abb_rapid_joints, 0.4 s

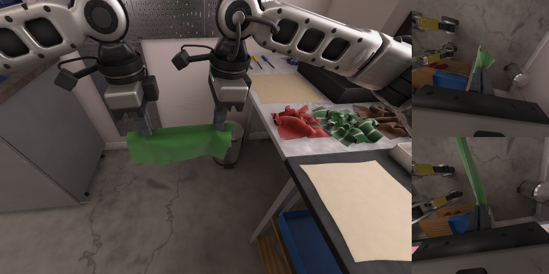R joints 90 31 -75 105 -85 100 -15, 409 -80 185, 1 8 -100, 100 0 1, 2. L joints 95 30 -81 104 98 -98 -16, 409 80 188, 0 -3 -100, 100 0 0, 2. Torso joints 442. Base. Head -8 45. Camera 120 -11 437, 70 -10 -71, -14 -99 0
T_ROB_R: MoveAbsJ [89.7,31.4,-74.8,105.2,-85.2,99.8,-15.4], vmax, fine, tool0;
T_ROB_R: g_MoveTo 2.2;
T_ROB_L: MoveAbsJ [95.4,30.1,-81.2,103.7,98.1,-98.3,-15.5], vmax, fine, tool0;
T_ROB_L: g_MoveTo 2.2;
Set_torso [441.7];
Set_base [0.0,0.0,0.0];
Set_head [-7.9,45.0];

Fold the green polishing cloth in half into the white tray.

T_ROB_R: MoveAbsJ [89.7,31.3,-74.9,105.1,-85.3,99.9,-15.6], vmax, fine, tool0;
T_ROB_R: g_MoveTo 3.1;
T_ROB_L: MoveAbsJ [95.4,30.1,-81.3,103.5,98.0,-98.5,-15.6], vmax, fine, tool0;
T_ROB_L: g_MoveTo 3.1;
Set_base [64.8,0.0,0.0];
